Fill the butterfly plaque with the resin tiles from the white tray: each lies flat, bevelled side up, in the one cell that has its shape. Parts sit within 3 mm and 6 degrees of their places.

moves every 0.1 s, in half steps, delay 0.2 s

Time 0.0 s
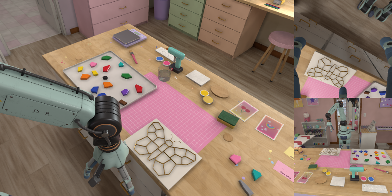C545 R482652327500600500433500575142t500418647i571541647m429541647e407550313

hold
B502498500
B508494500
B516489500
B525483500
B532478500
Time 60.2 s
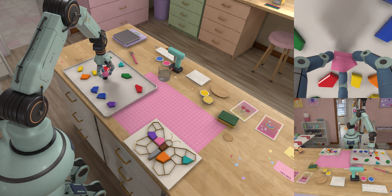C545 R446706507505600500400505502041t500472647i525514646m475515646e427584448

R577496395495568496500
R578496393495568496500
R577498395495566496500
R578498396495566496500
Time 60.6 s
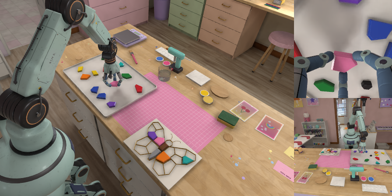C545 R463705484507600496414508551041t500472647i525514647m475515646e435576438

R579498395495568496500
R578500393494568498500
R579500395494568498500
R579500395494568498500
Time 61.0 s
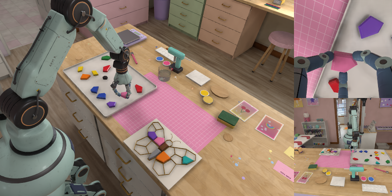C545 R480704461505599490450511586041t500472647i525514647m475515646e444573428

R578502393494566498500
R578502393494566501500
R581502393494568501500
R578504393494568501500
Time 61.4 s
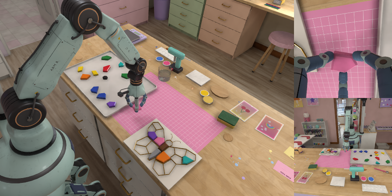C545 R497705437499599486499514599041t500472647i525514647m475515646e454573418

R577506395494566501500
R578506393494566501500
R578504393496566502500
R578506393496566502500
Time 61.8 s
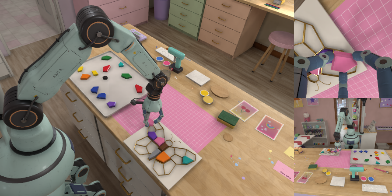C545 R514705414490598485548518586041t500472647i525514647m475515646e465578407

R574508395496564502500
R566508405497560500500
R552508426497546500500
R536506450497530500500
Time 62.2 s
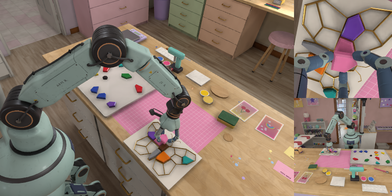C545 R530707392481598490582521553041t500472647i525514647m475515646e477586393

R518504476498516499500
hold
hold
R500500500500498500500
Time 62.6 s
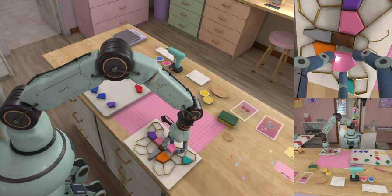C545 R537708383479598493591522534041t500472647i525514647m475515646e482593386

R500500500i489492495m511496496
hold
hold
hold
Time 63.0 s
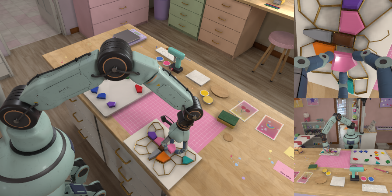C545 R537708383479598493591522535041t500472647i525514646m475515646e482593386

R500510500501500498500
R497520500502498497500i489494496m509495497
R497520500
R498516499
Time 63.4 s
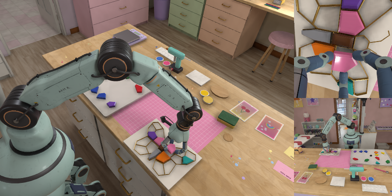C545 R537709383480598494591521535041t500472647i525514646m476515646e482593386

hold
R500502500
hold
hold
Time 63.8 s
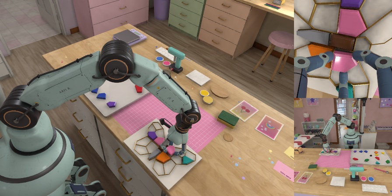C545 R536712383481598494591520536041t500472647i525514646m476515646e483595386

Rt500504499i494497498m505498499
R500502500t500499500i499500500m501500500
Rt500498500i502501500m498501500
R500496500t500496500i504502500m497502500
R500486500t500493500i506503500m493504500
R499478502m494503500
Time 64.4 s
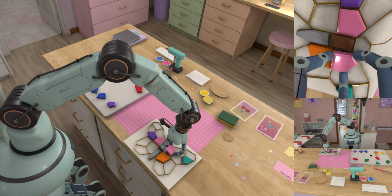C545 R536712383481598494591520536043t500471647i526515647m475516646e483595386

R492478507500494500500i503502500m497501500
R482482516501486498500
R465486536501474496500
R444488555501462496500
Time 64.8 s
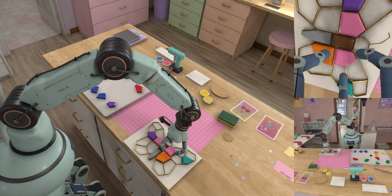C545 R536708383481598494590520538056t500464647i532518647m469519646e481592386

R428490570502450497500
R417492577502442497500
R413492582504438495500i499500500
R413494582505438496500
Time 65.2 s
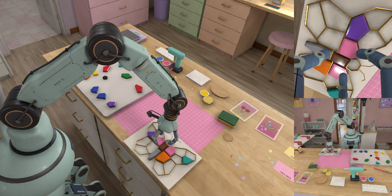C545 R524706394487599490577516561057t500464647i532518647m469518646e474582393

R413496582506438499500
R415498581506440499500
R415502581506440499500
R413504579507438501500
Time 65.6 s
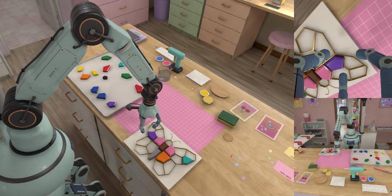C545 R505705412495599489541512591056t500464647i531518647m469518646e462572403

R413504582507438501500
R415506581507440501500
R416510579508440503500
R416510579508440503500
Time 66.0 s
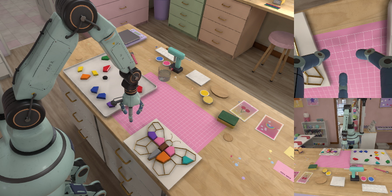C545 R489705427500600492501508600056t500464647i531518647m469518646e451568412

R417512577508442503500
R425512571506446505500
R441514556505458504500
R459512539503472502500
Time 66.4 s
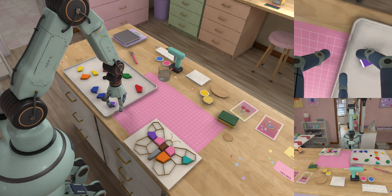C545 R468708447502600497452503587056t500464647i531518647m469518646e443567420

R480506520503486502500
R495502506
hold
hold
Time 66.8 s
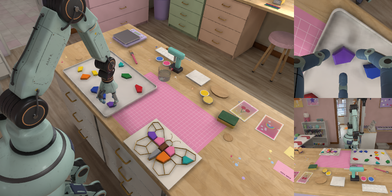C545 R458710456500600500432501574056t500464647i531518647m469518646e440569426

R501514498500500500500t500505500i495497500m504497500
R501528498
R501530498t500505500
R500522500t500505500i495497500m504498500
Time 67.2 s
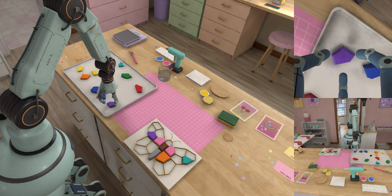C545 R458711455500600500432500574054t500465647i530518647m470518646e440569426

R498512499t500505500i495497500m504498500
Rt500505500i495497500
R500500500t500505500i495497500m504498500
Rt500505500i495497500m504498500
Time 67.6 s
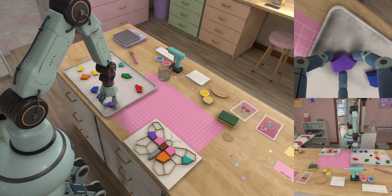C545 R458716455500600500432500574041t500472647i524514647m474515646e442573429

Rt500503499i497498498m503498499
R500498500t500505497i492496496m507496497
R502484501t500508496i489493494m511493495
R503468500t500509496
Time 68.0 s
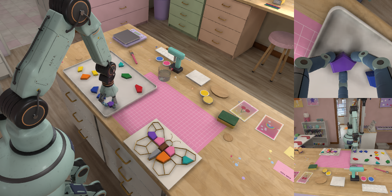C545 R458716455500600500432500574036t500475647i522513647m476514647e442573429

R505468494500506500500t500508497i490494496
R513474487499518502500i490495496
R528482474499538504500
R542488459499554504500
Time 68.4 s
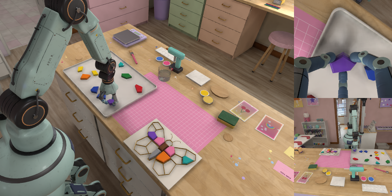C545 R459711455500600500434500575034t500476646i521512646m477514646e440569426

R553490448499570504500
R559490440499580504500
R565490436502584504500
R565490436502584504500
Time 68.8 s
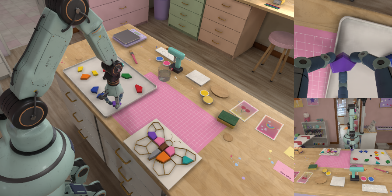C545 R467708447497600500467499594034t500476646i520512646m477513646e444567419

R562492437502584504500
R562494437503586502500
R562496437504586501500
R562496437504584501500
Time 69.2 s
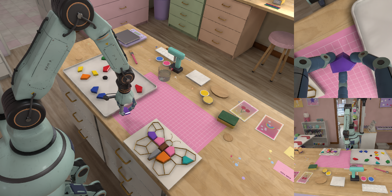C545 R481706433495600505530497595034t500476646i520512646m477513646e451566410

R562496437504584501500
R561496438504584501500
R559498437504584498500
R559500437504584498500
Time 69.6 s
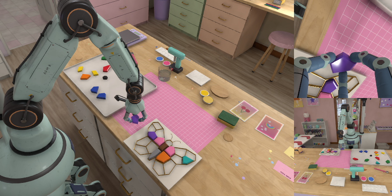C545 R495705420498599511582495558034t500476646i520512646m477513646e456567401

R561500438504584498500i490496496m511493495
R561500438504584495500
R559500440502584494500
R559502440502584494500
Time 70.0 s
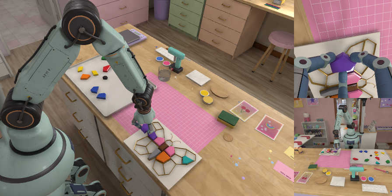C545 R508704407506599513600494497034t500476646i520512646m477513646e461568394

R559504440502584494500
R562504439502586494500
R560506443501584493500
R560506443501582493500
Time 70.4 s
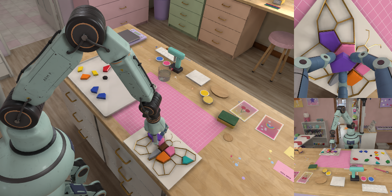C545 R522705393517598508578492437034t500476646i520512646m476513646e465571388

R559506444499580494500
R555506446496576495500
R541508461496558495500
R528506474498540496500
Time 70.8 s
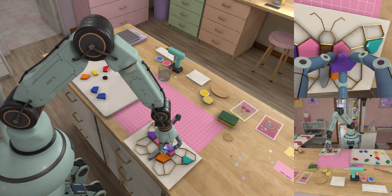C545 R535706380522598496526490404034t500476646i520512646m476513646e470576385

R515504487500522497500
hold
R500500500
hold
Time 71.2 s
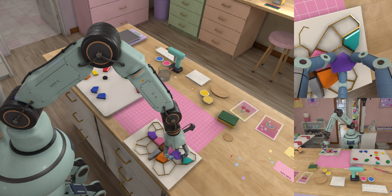C545 R542707373522597488494489401034t500476646i520512646m476513646e474580384

hold
hold
R503506500499498502500
R506512499499496502500i491496497m512494495
R504516498499494502500
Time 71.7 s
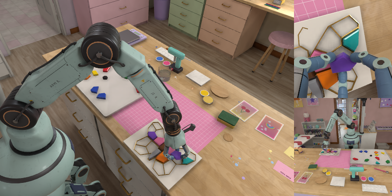C545 R542707373522597488493489401034t500476646i520512646m476513646e474580384

R503518500
R502518501
R500514500
R498508499
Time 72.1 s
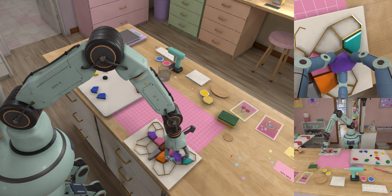C545 R543711373521597487497488401034t500476646i521512646m477514646e476583384

hold
R500500500
hold
Rt500506498i493496497m509495496
R500502500t500502499i498499499m503498499
Rt500499500i501501500m499501500
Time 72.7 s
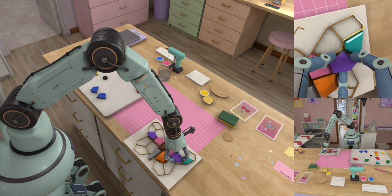C545 R543712373521597487497488401034t500476646i521512646m477514646e477584384

Rt500497500i503502500m497501500
R500496500t500496500i503502500m497502500
R500486500
R499478502t500497500i503502500m499500500
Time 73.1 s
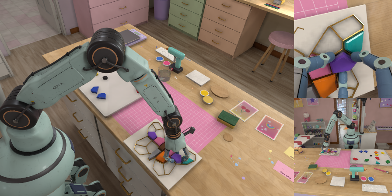C545 R543713373521597487497488401039t500473646i523513646m475515646e477584384

R493476509500498500500t500498500
R484480523500494500500i502501500
R469486547500490503500t500499500
R452490569502486504500i501500500
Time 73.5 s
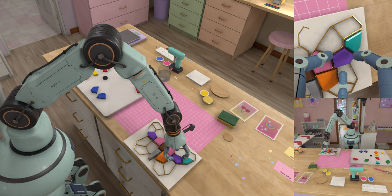C545 R542708375522597488498488401045t500470646i526515646m473515646e475581384

R437492588502480504500
R430494600504478505500
R428494606502478507500
R426494605502476507500
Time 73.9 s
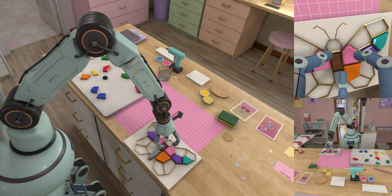C545 R530706391521597491511489401046t500469646i527515646m473515646e469576391

R425496604502476507500
R426498605502478507500
R425498606502478507500
R425500606502476507500
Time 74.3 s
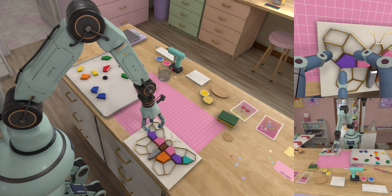C545 R514705414518598495528491405046t500469646i527515646m473515646e460571401

R424500608502476507500
R425500606502476507500
R424502608502476507500
R428504606501476506500
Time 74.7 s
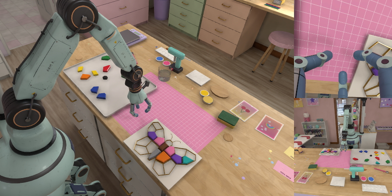C545 R497705437514599499545493411046t500469646i527515646m473515646e453569412

R425504609499476507500
R425504606501478508500
R425506606501476508500
R425506606501476506500
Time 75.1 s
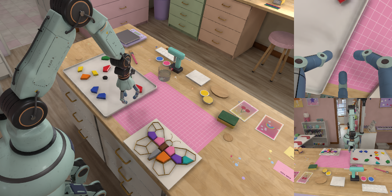C545 R481705460510599500560494420046t500469646i527515646m473515646e446570422

R424506608501476506500
R424508608499476507500
R425510606499476507500
R429510604501478506500
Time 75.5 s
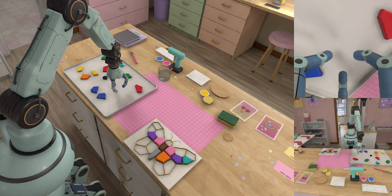C545 R464706483506600501574497433046t500469646i527515646m473515646e439574434

R429510602499478504500
R433510592498480506500
R449510572499484504500
R465510551500488503500
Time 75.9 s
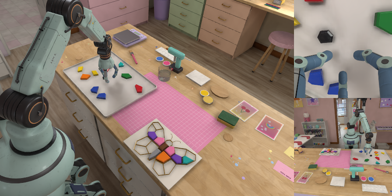C545 R448708505502600500584498446046t500469646i527515646m473515646e431583446

R483506525
hold
hold
hold
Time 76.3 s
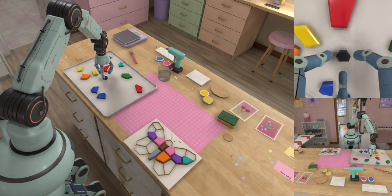C545 R441710514500600499588499452046t500469646i527515646m473515646e427590452

R500506500t500504500i496498500m504498500
R501514498
R501520498t500504500i496498500
R501520498t500504500i496498500m504498500
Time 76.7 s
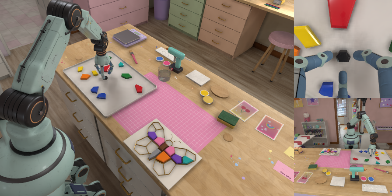C545 R441711514500600500588500452042t500471646i525515646m474514646e428590452

R500518500t500504500i496498500m504498500
R500516500t500504500i496498500
R500510500t500504500i496498500m504498500
Rt500504500i496498500m504498500
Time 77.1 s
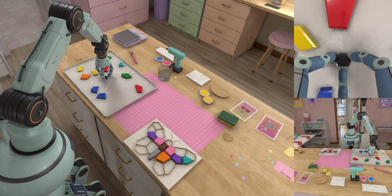C545 R442715514500600500588500452032t500476646i521512646m479512646e428592453

Rt500504500i496497500
Rt500504500i496497500m504498500
Rt500501500i498499499m502499499
R500498500t500504498i494497497m506496497
R500484500t500507497i490494495m510494495
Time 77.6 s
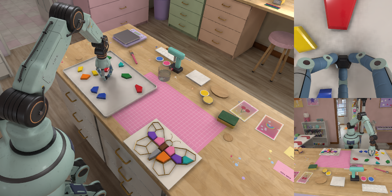C545 R442716514500600500588500452025t500480647i517510647m482511647e428593454

R501468498t500508496i489494494m510494495
R507466491500502500500i490494495
R516474479498506499500
R532482459496510499500
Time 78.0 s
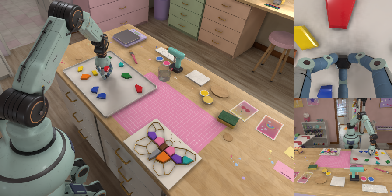C545 R442712514500600500588500452022t500481646i516510646m483510646e428591453

R551488438494512501500
R564490421493516499500
R573490410493520499500
R578492403493520499500
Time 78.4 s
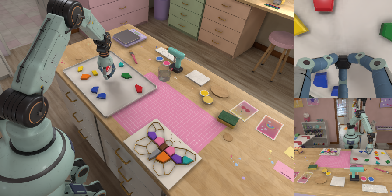C545 R449708505500600498584498447022t500481646i516510646m483510646e431585447

R576492405490520500500
R576494405490520500500
R575494404490520500500
R575496404490520500500
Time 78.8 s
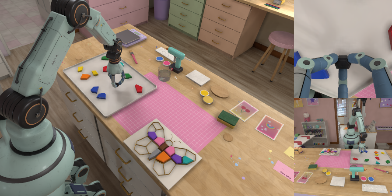C545 R465706485500600492575495435022t500481646i516510646m483510646e440579438

R576498405490520500500
R578498406492520501500
R576498405492518501500
R576498405490518500500
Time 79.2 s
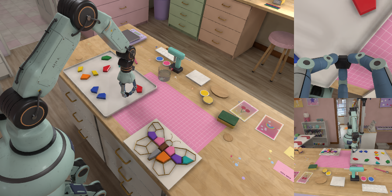C545 R482705463497599486564491424022t500481646i516510646m483510646e448577429

R576500405490520500500
R578502403492520501500
R578504403492520501500
R578506403492520501500
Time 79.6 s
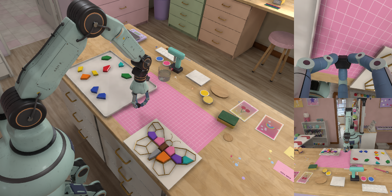C545 R499705443494598481553487416022t500481646i516510646m483510646e458578420

R576506405493520502500
R576506405493520502500
R576508405490518503500
R572508407492518504500
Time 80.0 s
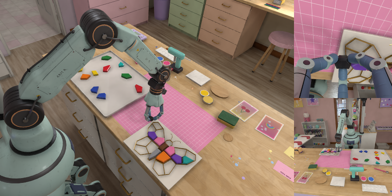C545 R516706421488597477539484410022t500481646i516510646m483510646e468583411

R568510413493518502500
R553510432494514501500
R536508457497508500500
R519504479497504500500
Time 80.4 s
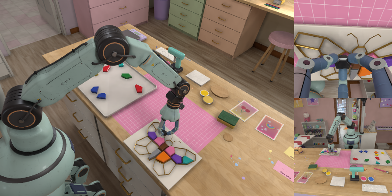C545 R532707401482595475526480406022t500481646i516510646m483510646e479593401

hold
hold
hold
hold
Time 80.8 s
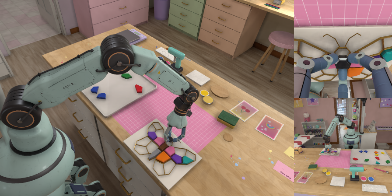C545 R537708395480594474523478405022t500481646i516510646m483510646e482597398

hold
R502504497509502507500
R504510495516502515500
R506516495515502514500
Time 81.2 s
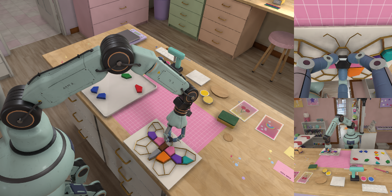C545 R536708395480595474523479405022t500481646i516509646m483510646e482597398

R504516498510502510500
R501514498
R498512499
R500506500
